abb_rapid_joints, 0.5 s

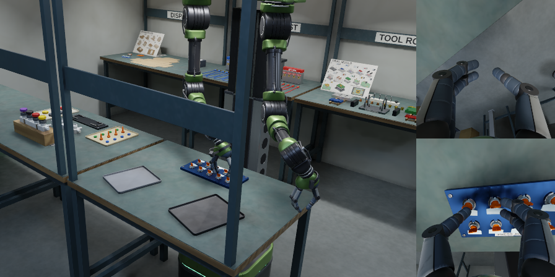R joints -54 -8 91 30 -50 133, 278 122 872, 2 5 -100, -3 -100 -5, 51, tips 0 -35 144, 12 34 147, -12 34 147. L joints 42 14 74 -40 -92 -83, 378 579 913, 0 0 -100, -75 66 0, 24, tips 0 21 145, 12 -20 147, -12 -20 146. Torso joints 800. Base. Camera 1707 1076 1727, -75 -55 -37, -60 80 4
T_ROB_R: MoveAbsJ [-53.6,-7.5,91.4,29.6,-50.3,132.5], vmax, fine, tool0;
T_ROB_R: g_MoveTo 51.5;
T_ROB_R: Set_thumb [0.0,-34.8,143.7];
T_ROB_R: Set_index [11.5,34.0,146.9];
T_ROB_R: Set_middle [-11.5,33.5,147.0];
T_ROB_L: MoveAbsJ [41.6,14.0,73.6,-39.6,-92.5,-83.0], vmax, fine, tool0;
T_ROB_L: g_MoveTo 24.0;
T_ROB_L: Set_thumb [0.0,21.2,145.3];
T_ROB_L: Set_index [11.5,-20.1,146.9];
T_ROB_L: Set_middle [-11.5,-19.7,146.3];
Set_torso [800.0];
Set_base [0.0,0.0,0.0];

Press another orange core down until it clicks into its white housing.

T_ROB_R: MoveAbsJ [-55.4,-6.6,93.8,24.5,-55.6,138.5], vmax, fine, tool0;
T_ROB_R: g_MoveTo 53.0;
T_ROB_R: Set_thumb [0.0,-36.0,147.2];
T_ROB_R: Set_index [11.5,34.3,147.0];
T_ROB_R: Set_middle [-11.5,33.0,147.0];
T_ROB_L: MoveAbsJ [41.6,13.9,74.0,-39.6,-92.7,-83.2], vmax, fine, tool0;
T_ROB_L: g_MoveTo 23.9;
T_ROB_L: Set_thumb [0.0,20.5,145.2];
T_ROB_L: Set_index [11.5,-20.7,146.9];
T_ROB_L: Set_middle [-11.5,-19.4,146.4];
Set_torso [798.8];
Set_base [0.1,0.0,0.0];
